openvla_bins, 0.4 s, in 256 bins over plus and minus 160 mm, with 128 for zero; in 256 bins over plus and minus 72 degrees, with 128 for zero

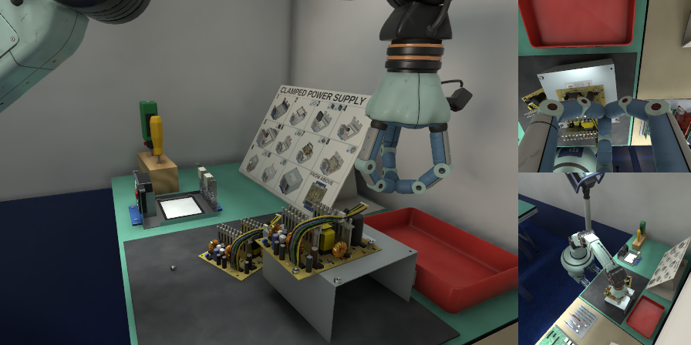R 174 24 437, -2 95 31, -12 31 -94, 2, tips 0 -8 131, 8 4 131, -8 5 132. Base. Camera 330, 1 -95 -31

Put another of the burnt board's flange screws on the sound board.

149 168 140 128 133 130 0 128 128 129 128 129 128 128 128 128 128 128 128
